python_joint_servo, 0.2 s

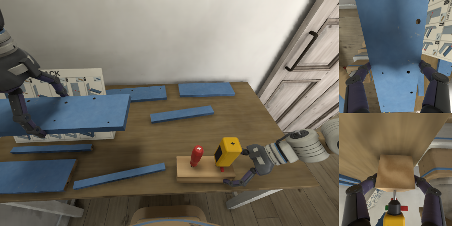R joints 90 71 -122 126 -27 10 -42, 271 -203 47, 2 71 -71, -100 3 0, 66, tips 0 -42 146, 0 40 147. L joints 149 34 -123 113 -76 43 -18, 339 274 290, 0 0 -100, 100 2 0, 103, tips 0 59 147, 0 -60 147. Torso joints 474. Base. Camera 102 -3 541, 66 -2 -75, -4 -100 0
right.servo_j([1.571, 1.240, -2.138, 2.196, -0.475, 0.173, -0.727])
right.gripper.move(0.066)
right.move_thumb(0.000, -0.042, 0.146)
right.move_index(0.000, 0.040, 0.147)
left.servo_j([2.603, 0.594, -2.139, 1.979, -1.322, 0.752, -0.309])
left.gripper.move(0.103)
left.move_thumb(0.000, 0.059, 0.147)
left.move_index(0.000, -0.060, 0.147)
torso.move(0.474)
base.move(0.000, 0.000, 0.000)

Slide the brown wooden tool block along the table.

right.servo_j([1.571, 1.241, -2.138, 2.198, -0.475, 0.172, -0.728])
right.gripper.move(0.048)
right.move_thumb(0.000, 0.002, 0.131)
right.move_index(0.000, -0.019, 0.119)
left.servo_j([2.607, 0.594, -2.138, 1.978, -1.325, 0.756, -0.310])
left.gripper.move(0.088)
left.move_thumb(0.000, 0.014, 0.141)
left.move_index(0.000, 0.006, 0.133)
